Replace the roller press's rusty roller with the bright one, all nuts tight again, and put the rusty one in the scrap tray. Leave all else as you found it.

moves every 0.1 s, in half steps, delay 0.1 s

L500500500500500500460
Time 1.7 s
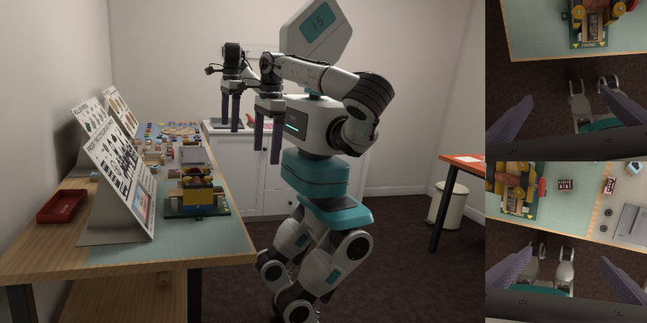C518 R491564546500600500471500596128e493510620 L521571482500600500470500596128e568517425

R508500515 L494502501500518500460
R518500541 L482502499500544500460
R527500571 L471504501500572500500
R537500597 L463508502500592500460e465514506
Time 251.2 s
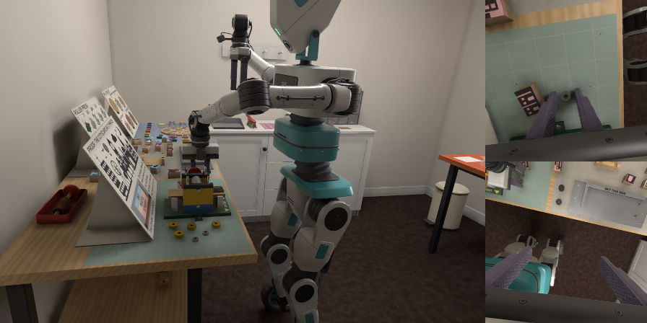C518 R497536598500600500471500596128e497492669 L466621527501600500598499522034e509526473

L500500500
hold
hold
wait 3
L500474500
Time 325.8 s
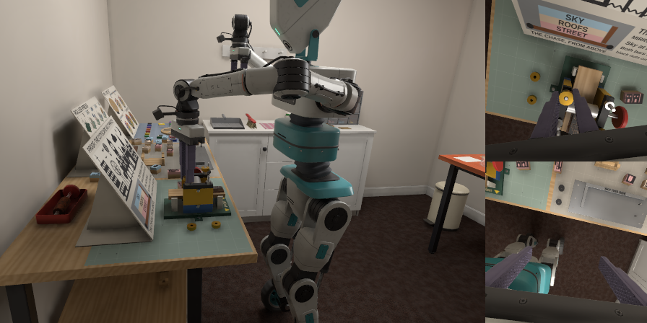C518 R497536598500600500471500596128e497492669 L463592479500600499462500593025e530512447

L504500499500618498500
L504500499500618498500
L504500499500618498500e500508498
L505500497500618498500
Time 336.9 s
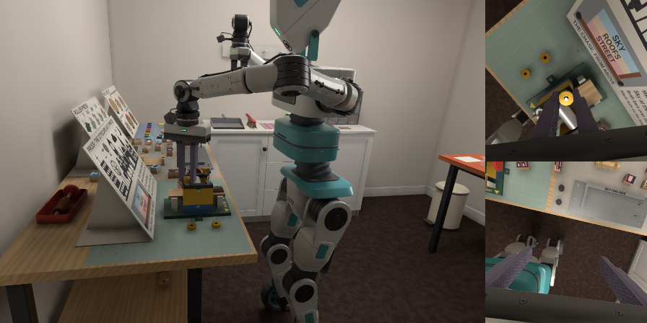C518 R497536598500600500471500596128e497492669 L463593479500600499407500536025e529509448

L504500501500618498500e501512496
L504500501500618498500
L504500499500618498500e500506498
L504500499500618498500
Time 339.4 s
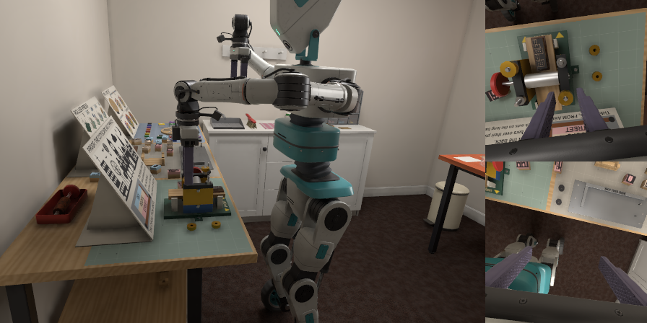C518 R497536598500600500471500596128e497492669 L463593479500600500524500403042e530519445

hold
hold
L498474500
L500452498500494500500
L504458487500460500500e509474497
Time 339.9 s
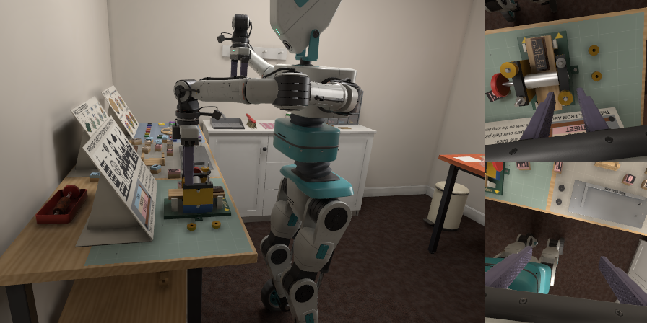C518 R497536598500600500471500596128e497492669 L463589479500600500524500403042e530517445

L508478473500422500500e513480492
L511494459500404500500e521490485
L514508450500400500500e526500480
L514522454500398500500e526506480
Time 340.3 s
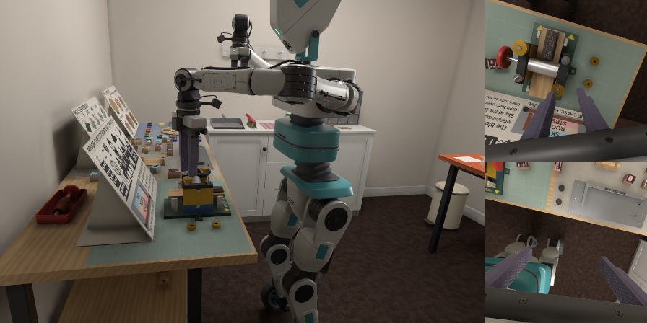C518 R497536598500600500471500596128e497492669 L465585472500600500573500432042e535514442

L510532461500396500500e519508485
L509544469498396500500
L506552477498398500500
L506556479500398500500
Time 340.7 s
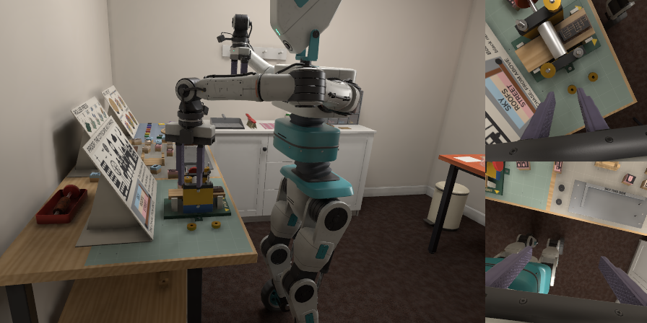C518 R497536598500600500471500596128e498492669 L467593464500600499600500504042e538517439

L507556479500398500500e505516495
L507556479500398500500e503514496
L505552483500402500500e500516498
L505544485500418500500
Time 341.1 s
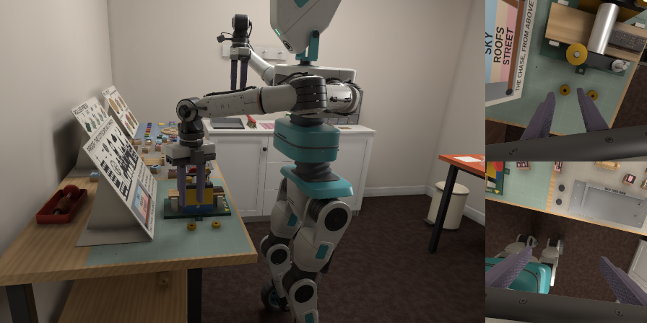C518 R497536598500600500471500596128e498492669 L469605459501600500569500572042e539521438

L502530488500442500500
L501514494500468502500
hold
hold
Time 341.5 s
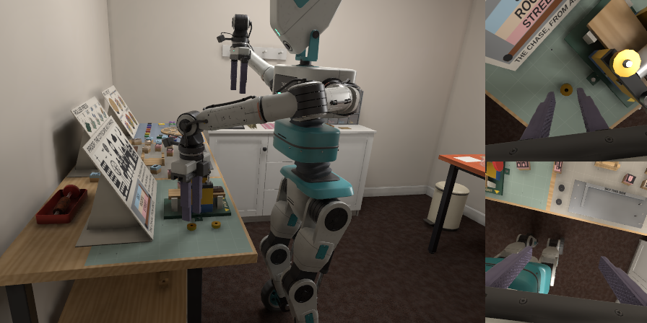C518 R497536598500600500471500596128e498492669 L469611457500600500538500593042e539523438

hold
L500524498
L500548500
L500548500
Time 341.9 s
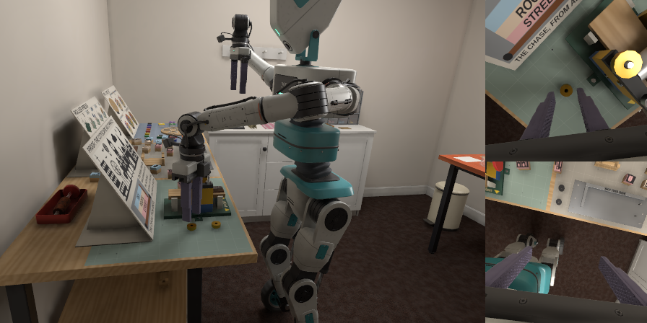C518 R497536598500600500471500596128e498492669 L470615457500600500538500593042e538526438

L498534500
L500518500
hold
L500500500
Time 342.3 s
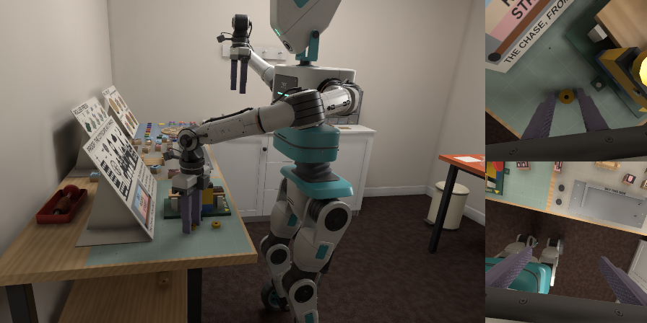C518 R497536598500600500471500596128e498492669 L469621457500600500538500592042e538528439

L500500500498500500460
L500500500500500500460
L500500500500500500460
hold
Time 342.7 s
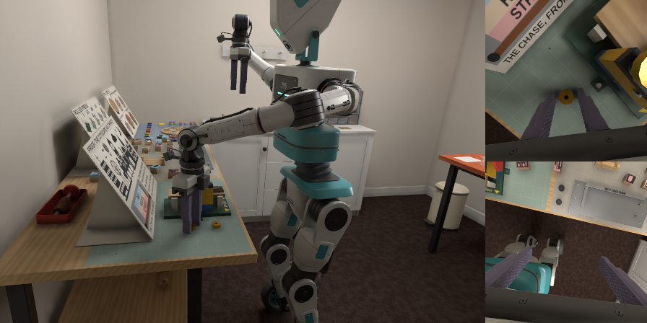C518 R497536598500600500471500596128e497492669 L469621457500600500538500592042e538528439

L500502500500500498460
hold
L500500502500500500500
hold
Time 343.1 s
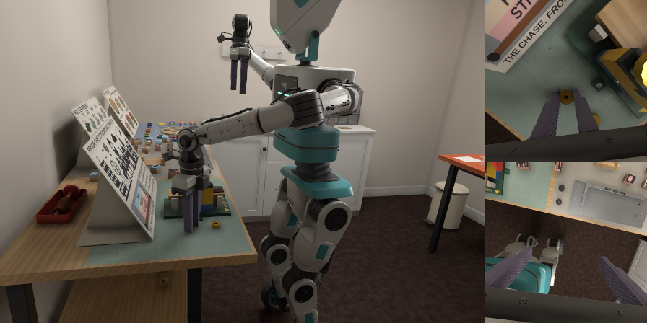C518 R497536598500600500471500596128e498492669 L469621457501600500538500593026e537528439

hold
hold
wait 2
L500470500500486500500e504480499
L500436500500468500500e509462495
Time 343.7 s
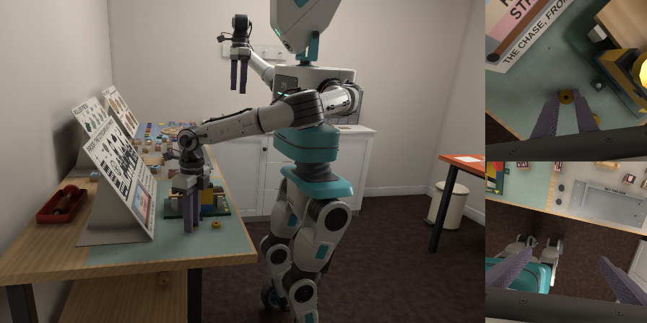C518 R497536598500600500471500596128e497492669 L470621457501600500537500593026e537528439

L497406508500436500500
L495390517500408500500
L494384523500392500500
L493392529500386498500e494448513
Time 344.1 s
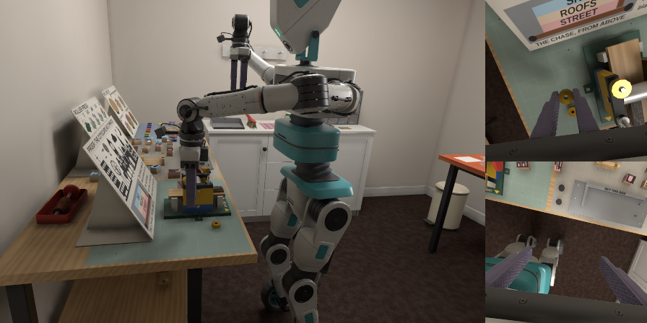C518 R497536598500600500471500596128e498492669 L468599460500600499483500598026e539519438

L487418553500384498500e480450525
L482448576500384500500e466458535
L476474595500386500500
L472488607500388500500
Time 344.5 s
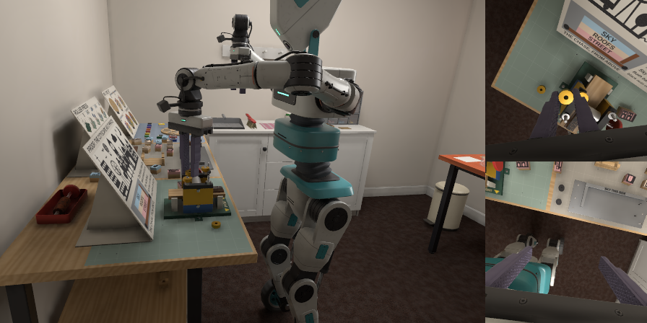C518 R497536598500600500471500596128e497492669 L465583473500600499413501550026e535508443

L471496613500388502500e446480560
L472498611500388502500e449478567
L481508582502404502500e463488551
L488520549502426502500e477502529
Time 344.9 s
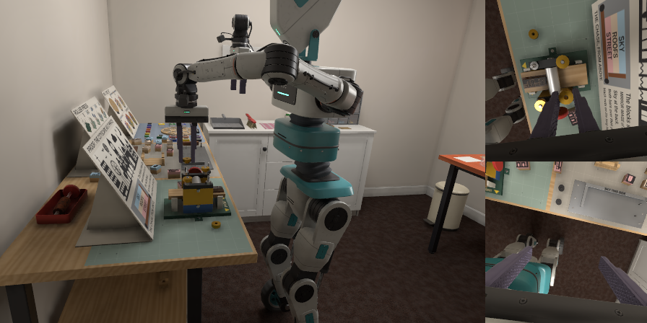C518 R497536598500600500471500596128e497492669 L459582497501600499405500470026e523504457

L495516519502458500500e490502513
L499508506502486500500
hold
hold
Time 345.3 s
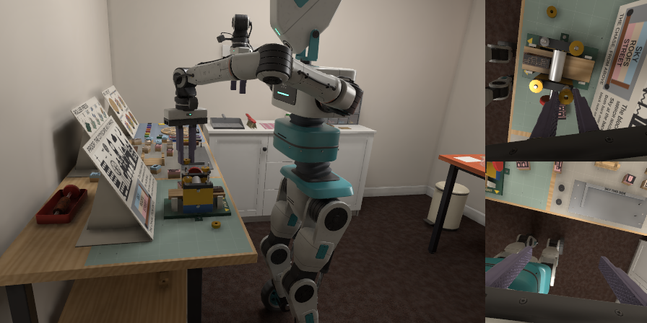C518 R497536598500600500471500596128e497492669 L458585501500600500416500446026e520504461

hold
L498512500
L496526499
L498532500
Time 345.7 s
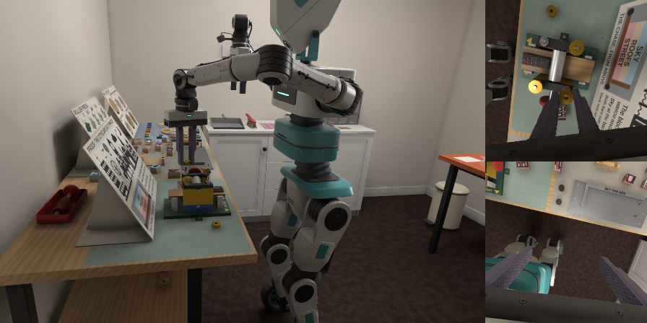C518 R497536598500600500471500596128e497492669 L458588501501600500416500446026e519505461

L500526500500506500500
L500514500500538500500
L500504500500566502500
L500502502500550500500
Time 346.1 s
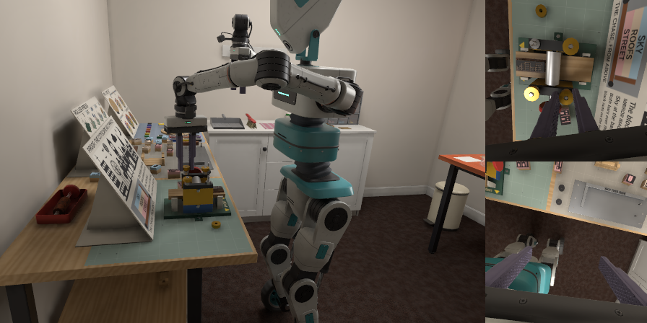C518 R497536598500600500471500596128e497492669 L458591501500600500407500463025e519507461

L500502502500520500500
hold
hold
L502504500500548500500e498504500
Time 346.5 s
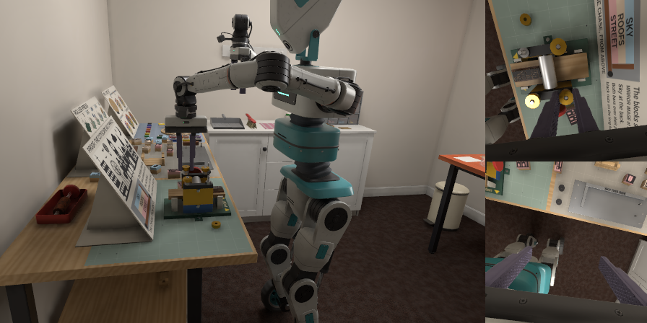C518 R497536598500600500471500596128e497492669 L458591501500600500402500478025e519509460

L502504500500598500500
L502504500500618498500e501510496
L504504501500620498500
L504504501500620498500
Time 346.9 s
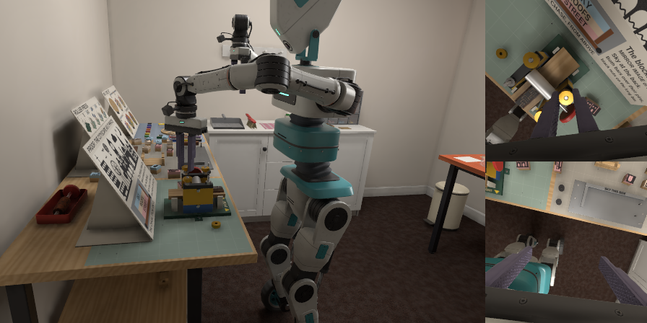C518 R497536598500600500471500596128e497492669 L458592501500600500417500556025e519511459

L504504499500618498500e499514496
L504504499500618498500
L504504499500620498500e501512496
L504504499500620498500
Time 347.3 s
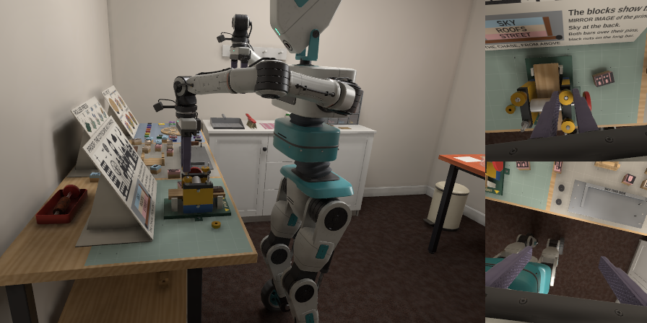C518 R497536598500600500471500596128e497492669 L458592501500600500481500598025e519513458

L505502497498618498500e500508498
L505502497498618498500
L505502497498620498500
L505502497500620500500e501508496
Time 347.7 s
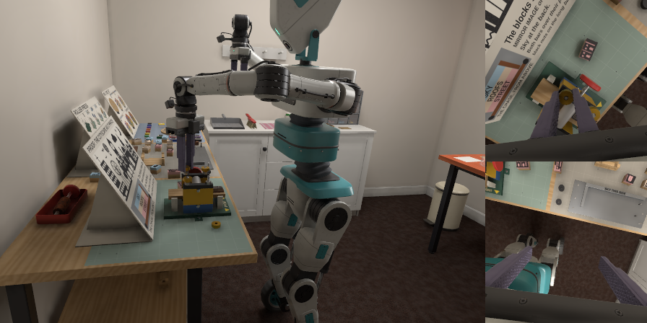C518 R497536598500600500471500596128e498492669 L458592501500600500565500576025e519515458

L503502496500618500500
L503502496498618500500e498508500
L503502496498620500500
L503502496498620500500e500502500
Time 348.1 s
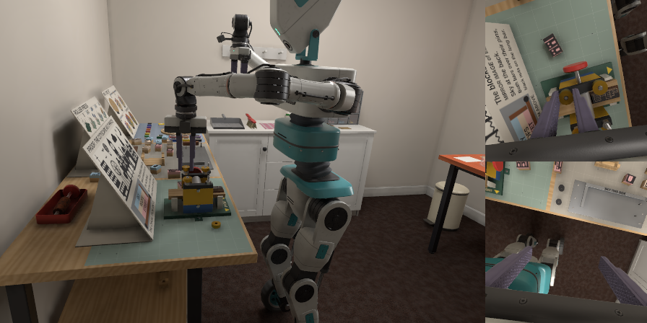C518 R497536598500600500471500596128e497492669 L458592501500600500599500485025e519518457

L501502496498618500500
L501502496498618500500
L501502496500620500500e500506498
L501502496498618500500
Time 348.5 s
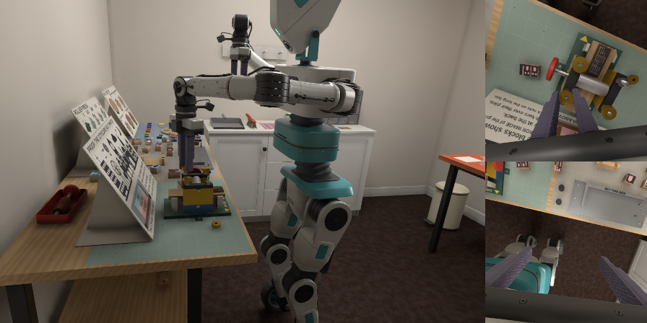C518 R497536598500600500471500596128e498492669 L458592501500600500550500413025e519519457

L501502496498618500500
L500502498500618500500e500506498
L500502498500610500515
L500502498500570500500
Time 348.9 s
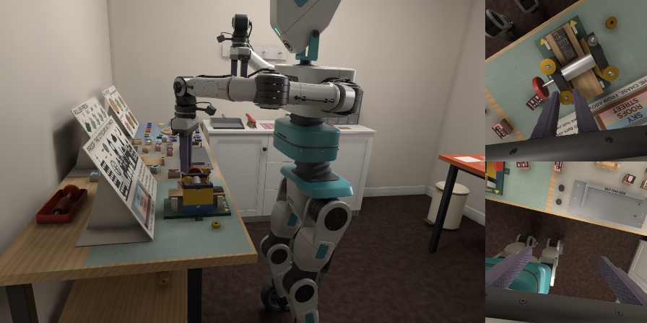C518 R497536598500600500471500596128e497492669 L458592501500600500466500406025e519520457

hold
hold
hold
L500500500500500500500
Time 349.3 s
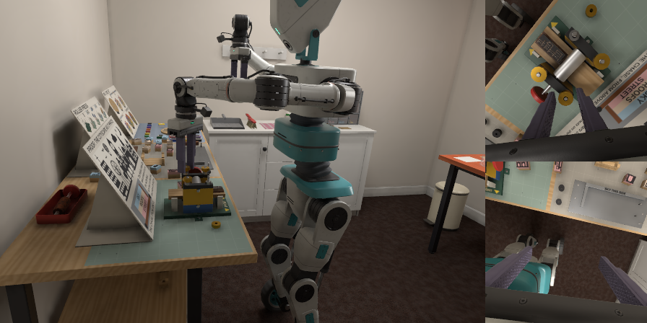C518 R497536598500600500471500596128e497492669 L458592501500600500456500410040e519521457

L500498502500492500500
L500498500500450500500e497492504
L500500500500406500500
L500500500500386500500
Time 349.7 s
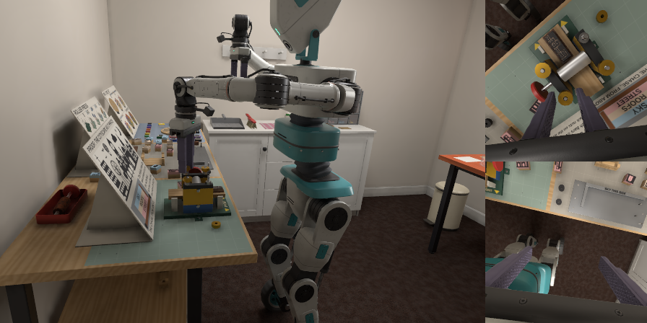C518 R497536598500600500471500596128e497492669 L458592501500600500480500402040e519520457

L502500500498382500500e500492502
L500500500498380500500
L500500500500382500500e500490502
L500500500500382500500
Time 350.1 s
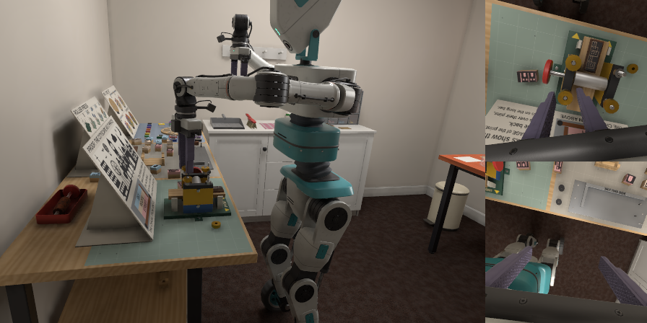C518 R497536598500600500471500596128e497492669 L458592501501600500572499431040e519518457

L500500500500382500500
L500500502500382500500e500492502
L500500500500382500500
L500500500498382500500
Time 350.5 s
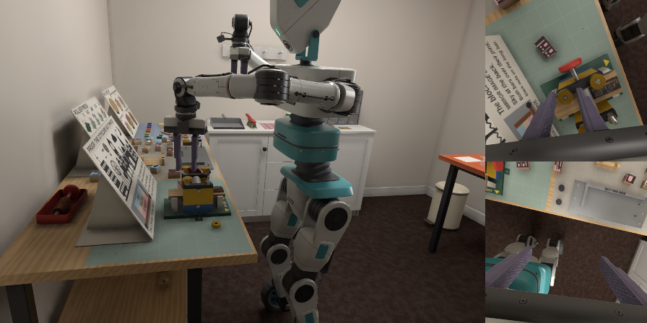C518 R497536598500600500471500596128e497492669 L458592501500600500599500513040e519517457

L500500500498382500500e502488502
L500500500500382500500
L500498500500380500500
L500500500500380500500e502486502
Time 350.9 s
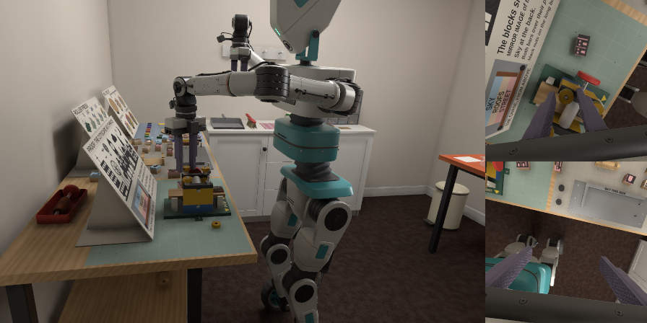C518 R497536598500600500471500596128e497492669 L458592501500600500561500580040e519515458

L500500500500382500500
L500500500500382500500
L500500500500382500500e499488504
L500500500500382500500
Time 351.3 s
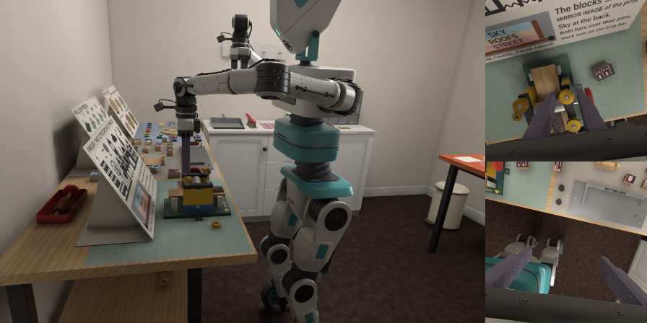C518 R497536598500600500471500596128e497492669 L458592501500600500475500597040e519514458

L500500500498386500460
L502502500500408500500
L500500500500434500500e502490502
L500500500500464500500
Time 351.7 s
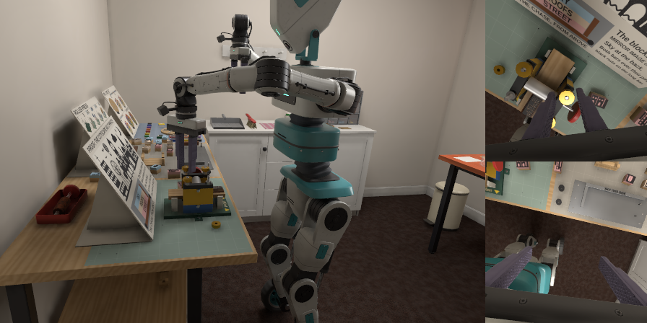C518 R497536598500600500471500596128e497492669 L458592501500600500415500553036e519512459

hold
hold
hold
hold
L502498498500550500500
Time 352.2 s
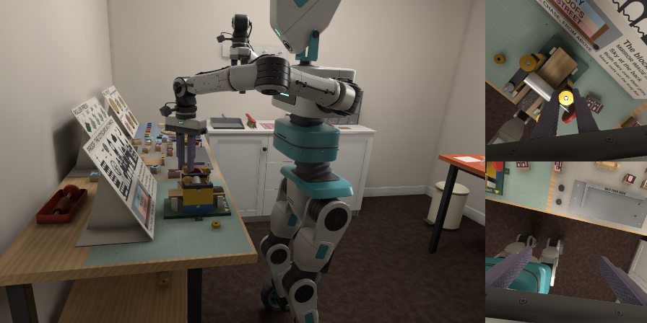C518 R497536598500600500471500596128e498492669 L458592501500600500410500544025e519510459

L502500498500600500500
L502500498500618500500e501508496
L502500498500620500500
L502500498500620500500
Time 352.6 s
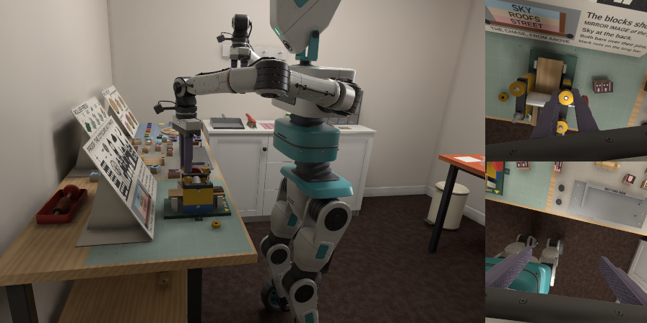C518 R497536598500600500471500596128e497492669 L458592501500600500459500591025e519512459

L502500498500620500500e501510496
L502500498500620500500
L502500498500620500500
L502500498500620498500e500504500
